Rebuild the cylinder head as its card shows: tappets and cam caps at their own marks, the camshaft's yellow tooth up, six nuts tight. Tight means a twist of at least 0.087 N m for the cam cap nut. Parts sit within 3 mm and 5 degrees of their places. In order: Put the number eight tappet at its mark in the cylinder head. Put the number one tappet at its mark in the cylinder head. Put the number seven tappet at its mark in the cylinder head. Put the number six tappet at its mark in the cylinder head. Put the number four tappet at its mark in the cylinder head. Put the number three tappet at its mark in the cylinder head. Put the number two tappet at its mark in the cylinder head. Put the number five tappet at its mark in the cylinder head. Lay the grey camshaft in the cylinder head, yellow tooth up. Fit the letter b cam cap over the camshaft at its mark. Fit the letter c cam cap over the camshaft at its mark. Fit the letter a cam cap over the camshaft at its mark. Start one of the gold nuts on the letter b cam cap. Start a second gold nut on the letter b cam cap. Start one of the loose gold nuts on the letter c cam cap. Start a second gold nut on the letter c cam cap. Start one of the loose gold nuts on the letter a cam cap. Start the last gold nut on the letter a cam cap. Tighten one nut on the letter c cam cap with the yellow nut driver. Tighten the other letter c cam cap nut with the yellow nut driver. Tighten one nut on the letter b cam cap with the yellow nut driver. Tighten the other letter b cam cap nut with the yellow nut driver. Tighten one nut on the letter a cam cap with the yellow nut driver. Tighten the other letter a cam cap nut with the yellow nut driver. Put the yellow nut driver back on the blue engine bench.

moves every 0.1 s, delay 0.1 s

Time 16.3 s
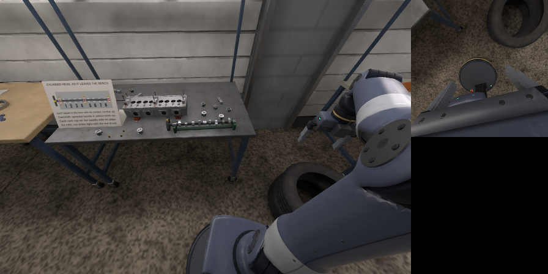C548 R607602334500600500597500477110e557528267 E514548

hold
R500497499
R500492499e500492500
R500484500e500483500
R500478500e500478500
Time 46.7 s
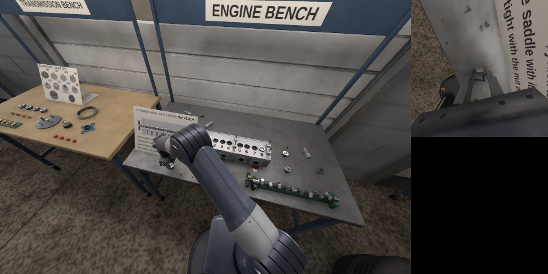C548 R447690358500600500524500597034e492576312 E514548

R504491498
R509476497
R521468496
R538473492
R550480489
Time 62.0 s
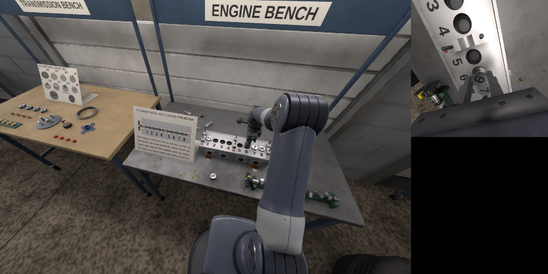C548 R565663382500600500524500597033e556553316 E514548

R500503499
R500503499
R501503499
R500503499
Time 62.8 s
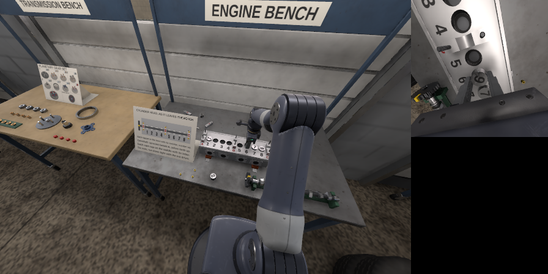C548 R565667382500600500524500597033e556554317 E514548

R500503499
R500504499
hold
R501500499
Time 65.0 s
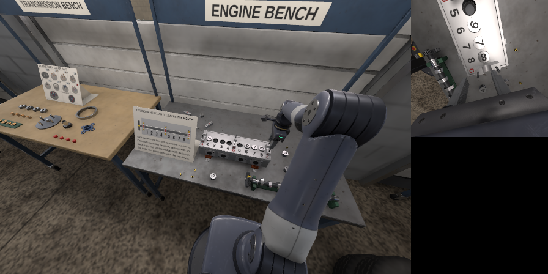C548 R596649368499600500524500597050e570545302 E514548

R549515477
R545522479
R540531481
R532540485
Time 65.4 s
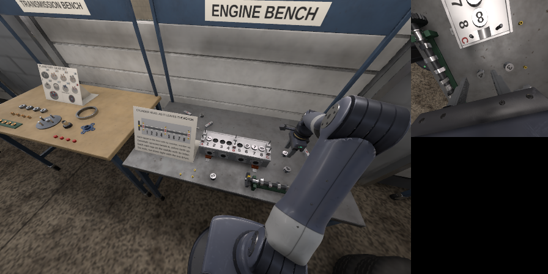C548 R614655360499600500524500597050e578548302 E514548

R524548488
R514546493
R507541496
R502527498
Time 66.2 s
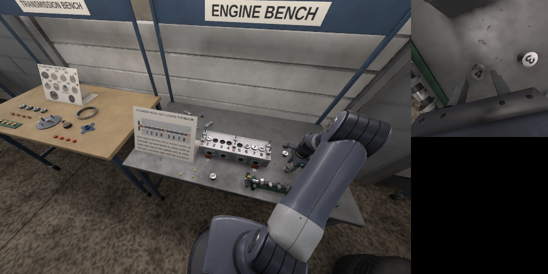C548 R626682355500600500524500597050e591562309 E514548

hold
hold
R499499499
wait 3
R499508499
R499516498
R500517498
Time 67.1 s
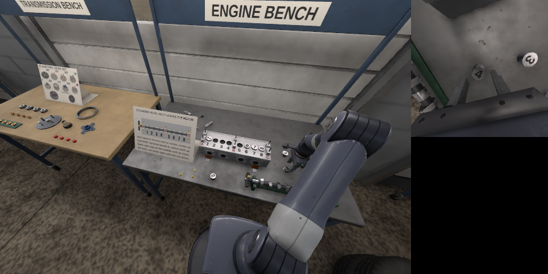C548 R625685355500600500524500597050e592564310 E514548

R500513499
R500508499
R500504499
hold
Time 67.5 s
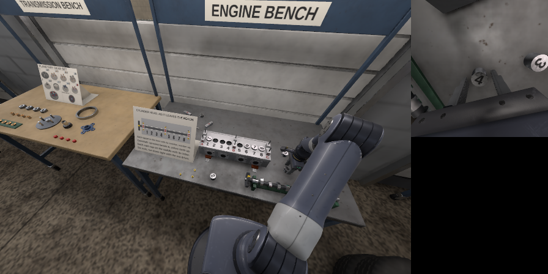C548 R626690355500600500524500597050e593566311 E514548

hold
R499499499500500500460
R499499499500500500460
R500499499500500500460
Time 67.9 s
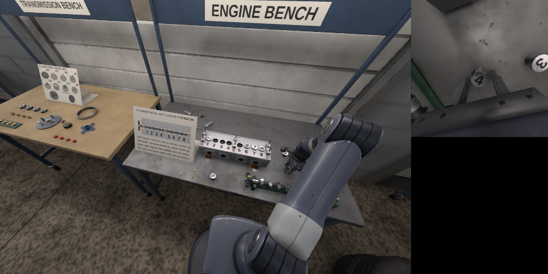C548 R625690355500600500524500597043e593566311 E514548

R500499500500500500461
hold
hold
R500497499
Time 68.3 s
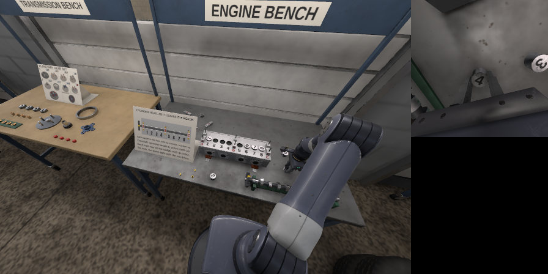C548 R626690355500600500524500597033e593566311 E514548

R500483499
R499467499
R498454499
R497448500
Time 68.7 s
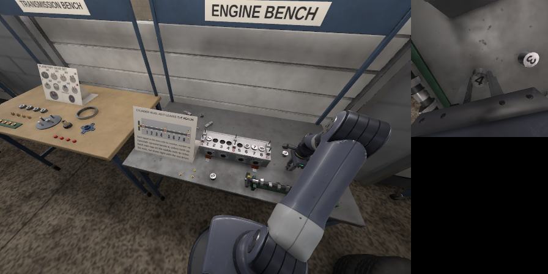C548 R625678355500600500524500597033e589559307 E514548

R493446502
R486449505
R476453509
R468459512
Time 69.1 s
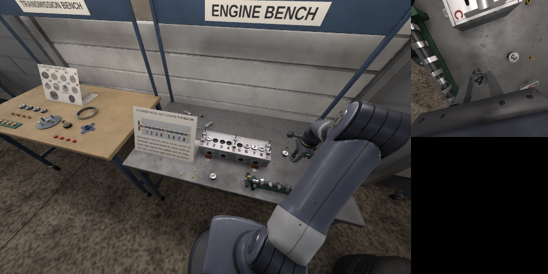C548 R621658357500600500524500597033e583550302 E514548

R461469514
R456476517
R453484519
R450489520
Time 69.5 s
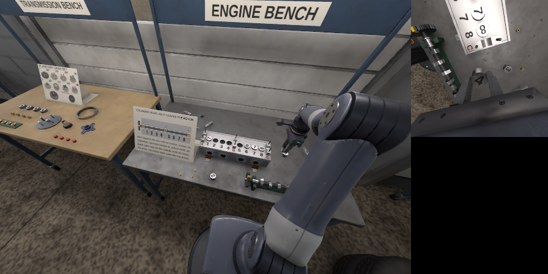C548 R601645365500600500524500597033e570543299 E514548

R451492519
R451492519
R450491519
R450492519
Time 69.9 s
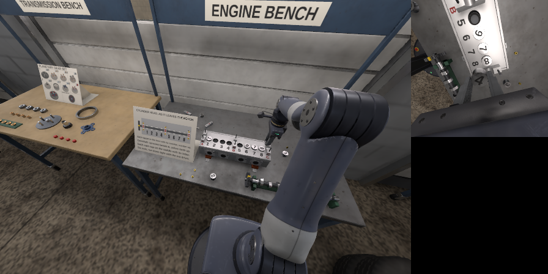C548 R582642372500600500524500597033e563542301 E514548

R452492519
R451493519
R451495519
R451501519
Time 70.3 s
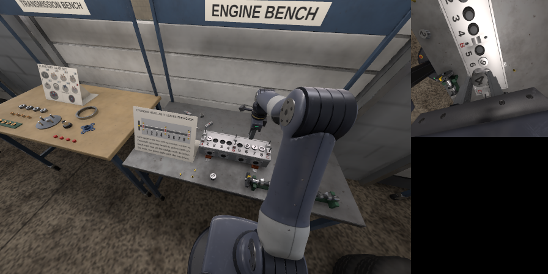C548 R558639381500600500524500597033e552543305 E514548

R454512518
R459524516
R470537511
R480544507
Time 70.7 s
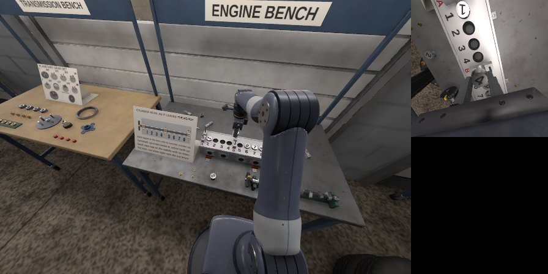C548 R541649388500600499524500597033e544550314 E514548

R490539503
R497529501
R500516499
R501505499
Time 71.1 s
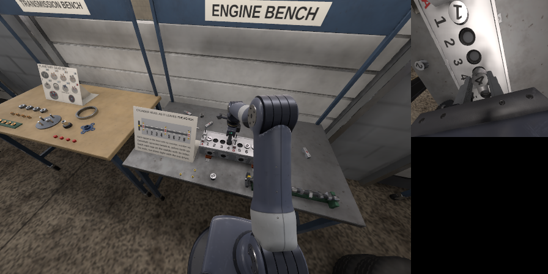C549 R538663389500600500524500597033e543556319 E514548

R501500498
hold
hold
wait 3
R502499499
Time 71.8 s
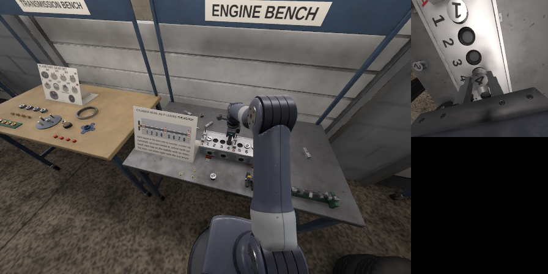C548 R538663389500600500524500597033e543556320 E514548

hold
hold
hold
R500499498
R500500497
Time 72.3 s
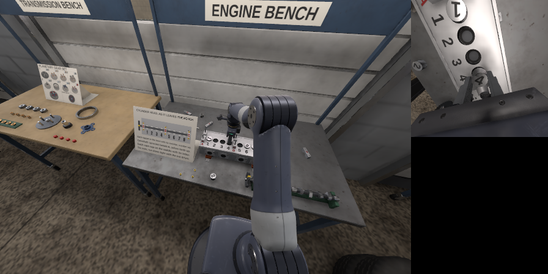C549 R538663389500600500524500597033e543556320 E514548

R500501497
R500501498
R500502499
R501503499
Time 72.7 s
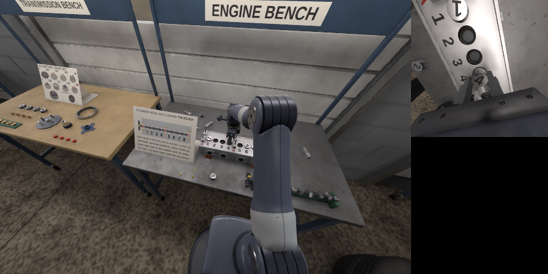C548 R538664389500600500524500597033e543556320 E514548

R501503499
R501503498
R500503498
R500503499
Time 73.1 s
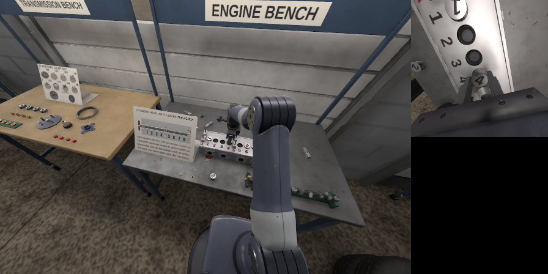C549 R538666389500600500524500597033e543557320 E514548

R500503499
R500503499
R501503498
R501503499
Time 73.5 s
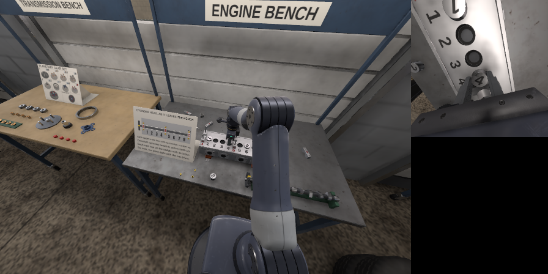C549 R538668389500600500524500597033e543558321 E514548

R500502499
hold
hold
R501499498500500500517
hold
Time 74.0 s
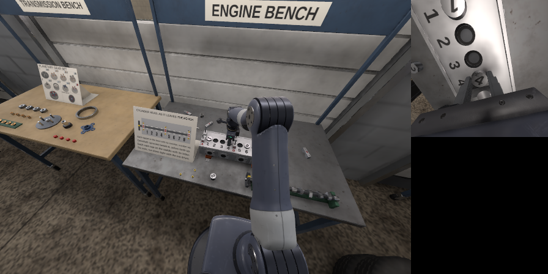C549 R538669389500600500524500597033e543558322 E514548

hold
hold
R500496499
R500482499
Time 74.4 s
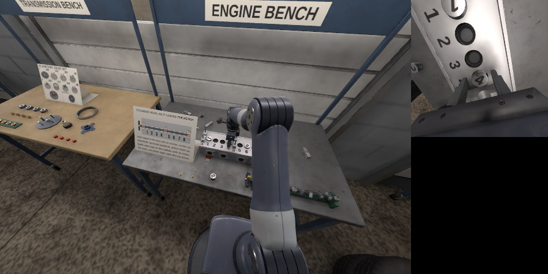C548 R538669388500600500524500597050e543558321 E514548

R502466499
R507453499
R514450498
R526455497
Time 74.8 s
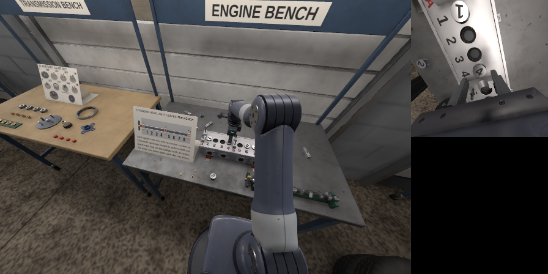C548 R540653389500600500524500597050e544551314 E514548

R538464497
R548479496
R554492496
R556501496
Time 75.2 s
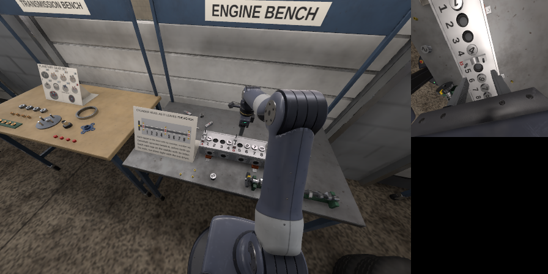C548 R557641388500600500524500597050e553548311 E514548

R556507496
R554510496
R555511496
R555510496
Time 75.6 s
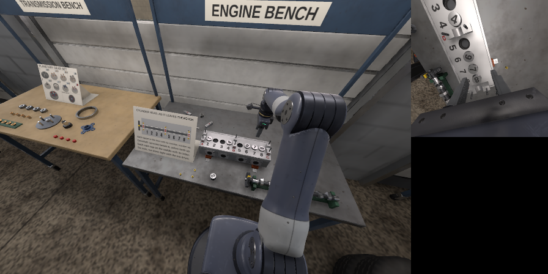C548 R580644387499600500524500597050e564551312 E514548

R555510495
R555510495
R554511496
R553515496
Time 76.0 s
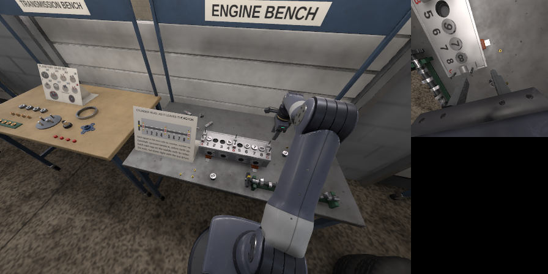C548 R604649385499600500524500597050e576558314 E514548

R551520496
R546528496
R539536497
R529544497
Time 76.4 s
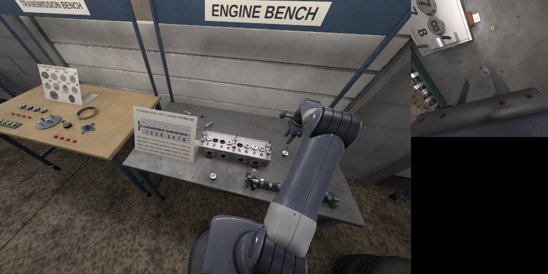C548 R625659384499600499524501597050e587570318 E514548

R520548498
R511544498
R505535499
R501520499
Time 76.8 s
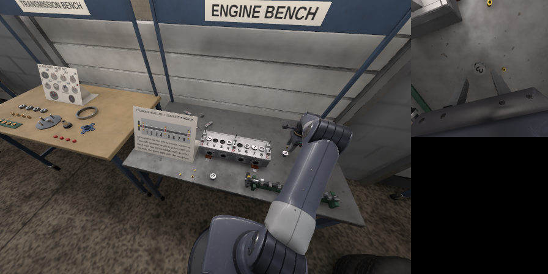C549 R633679384499600500524501597050e593581321 E514548

R499508499
hold
hold
hold
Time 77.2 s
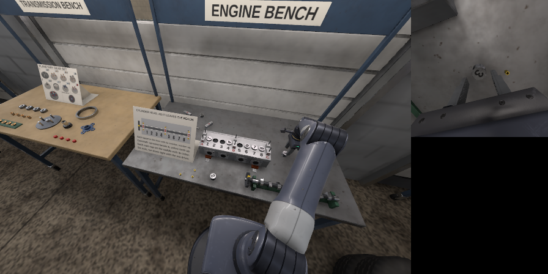C548 R633683384500600500524500597050e593582322 E514548

hold
hold
R499499500
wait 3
R500507498
R500515497
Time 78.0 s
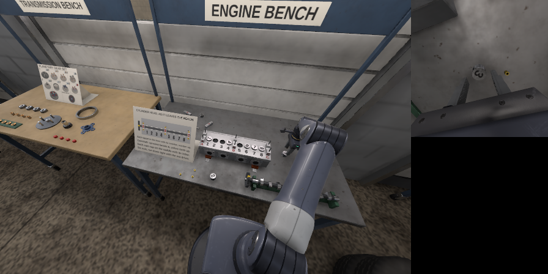C548 R633683384500600500524500597050e593582322 E514548

R500516498
R500513499
R499507499
R499504499
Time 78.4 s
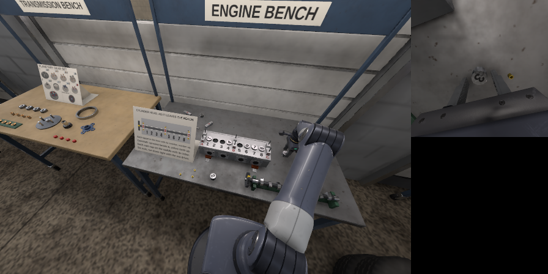C548 R633689384500600500524500597050e594586323 E514548

hold
hold
hold
R500499499500500500460
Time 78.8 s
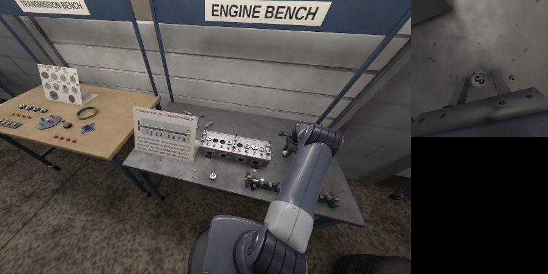C548 R633690384500600500524500597050e594586323 E514548

R500499499500500500460
R500499499500500500460
R500499499500500500460
hold
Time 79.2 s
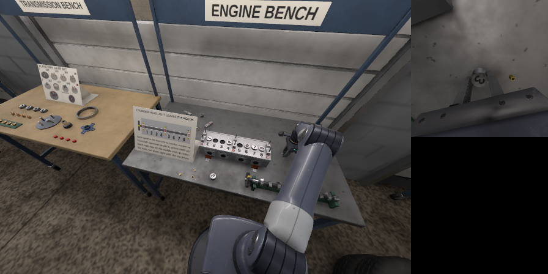C548 R633690384500600500524501597033e594587323 E514548

hold
R500497499
R499483499
R499467500
R499453500
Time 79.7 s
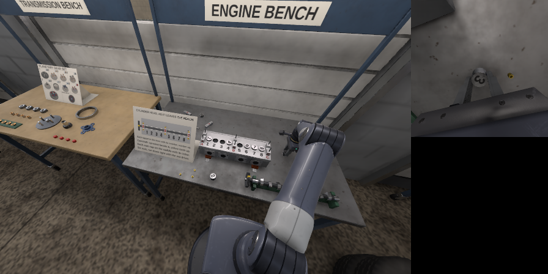C549 R633683384500600500524500597033e593582322 E514548

R497447499
R492446499
R485450500
R475453502
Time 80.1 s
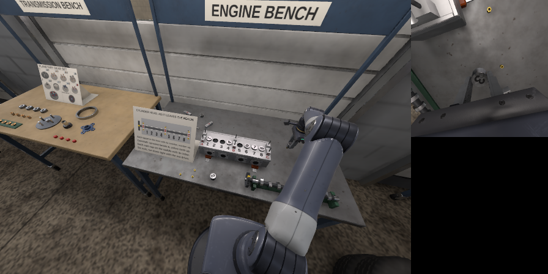C548 R629661384500600500524500597033e588570317 E514548

R465459502
R456468503
R452477503
R448484504
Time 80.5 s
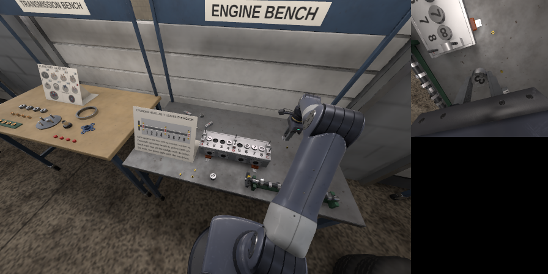C548 R612647385500600500524500597033e577558314 E514548

R448489504
R447492504
R446492503
R446492503
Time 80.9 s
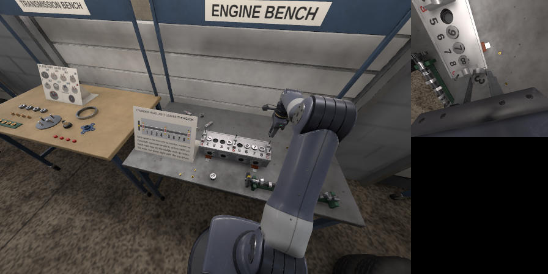C548 R592644387500600500524500597033e569553313 E514548

R446492503
R446492504
R446492504
R446492503
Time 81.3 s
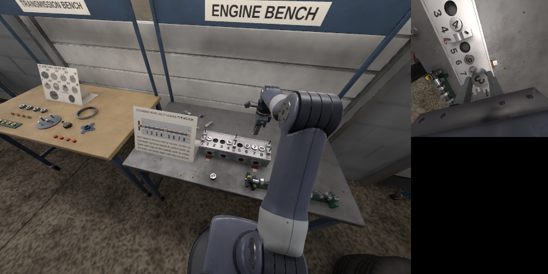C548 R566640389500600500524500597033e555549312 E514548

R447493503
R447497503
R449502504
R451513503
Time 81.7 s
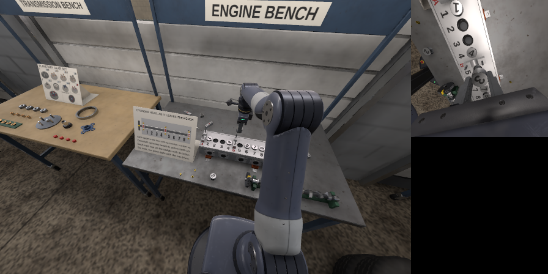C548 R543640391500600500524500597033e545549312 E514548

R456525503
R468537502
R479543501
R490539500
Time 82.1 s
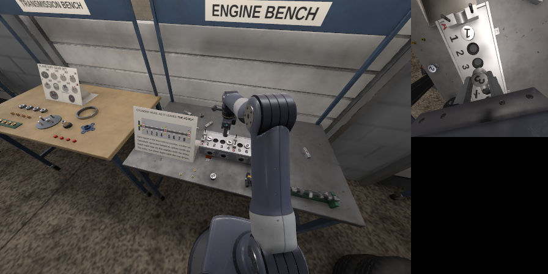C549 R528654392500600499524501597033e538555318 E514548

R497529499
R500516498
R500505499
R501500499
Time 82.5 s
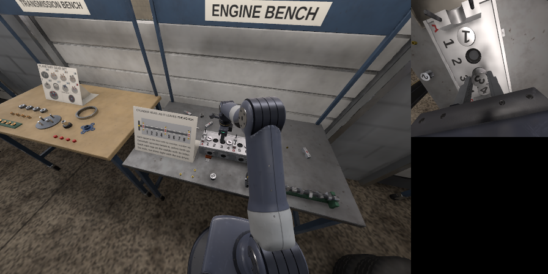C549 R527663392500600500524501597033e538558321 E514548

hold
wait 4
R501498498
hold
hold
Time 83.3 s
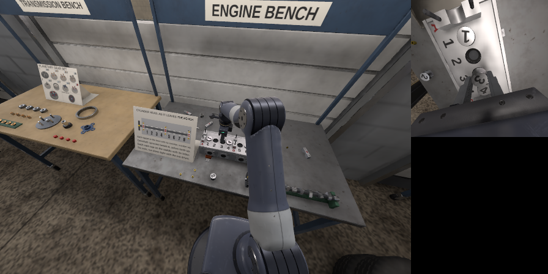C549 R527663392500600500524500597033e538558321 E514548

hold
R502500498
R502501497
R502501497
R501502498
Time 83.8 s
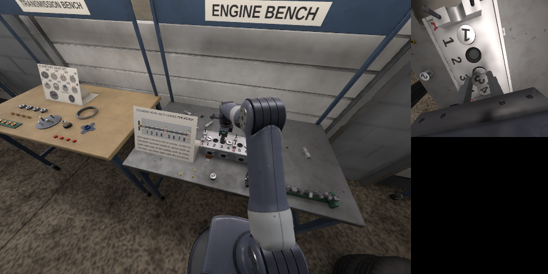C548 R528664391500600500524501597033e538558321 E514548

R501502499
R501503499
R501503499
R501503499
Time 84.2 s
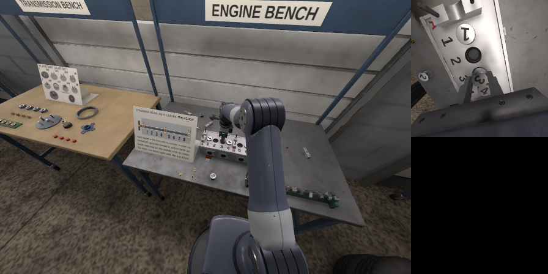C549 R528665391500600500524501597033e538559322 E514548

R500503499
R501504499
R501504499
R501503499
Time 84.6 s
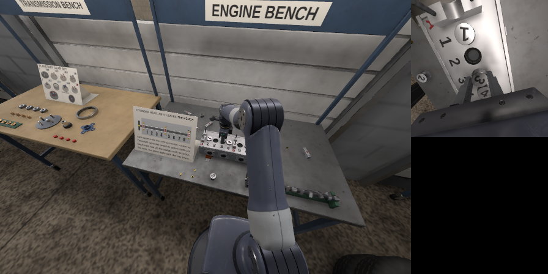C549 R528667391500600499524501597033e538560322 E514548

R501503499
R501503499
R501502499
hold
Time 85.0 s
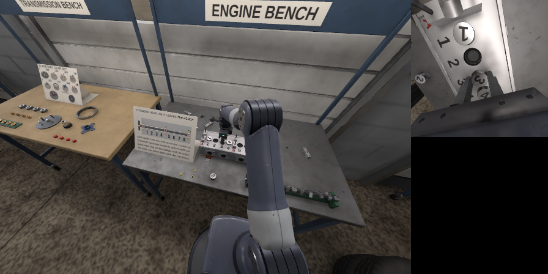C548 R528669391500600500524501597033e538561323 E514548

hold
R501500498501500500517
hold
hold
hold
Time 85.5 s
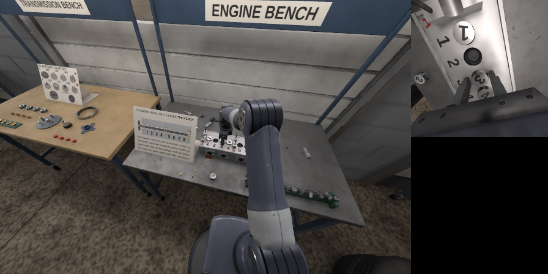C548 R528669391500600500524500597050e538561323 E514548

hold
hold
R500491498
R499477496
R496473485
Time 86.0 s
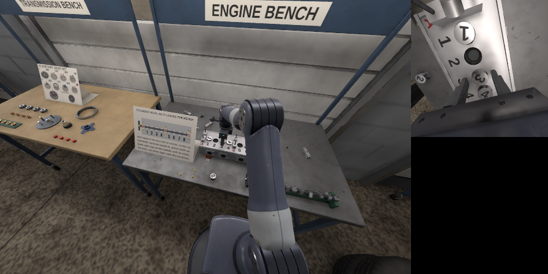C549 R528665390500600500524500597050e538558321 E514548

R491480469
R487492458
R486504455
R486512454
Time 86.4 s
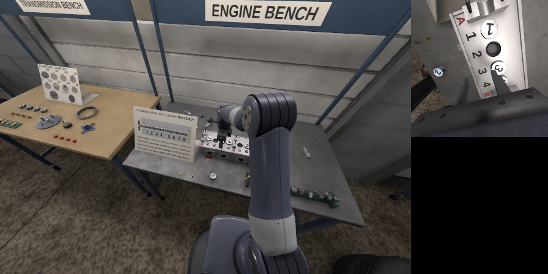C548 R523661375500600501524499597050e536548311 E514548

R486514453
R485514453
R485514454
R486518455
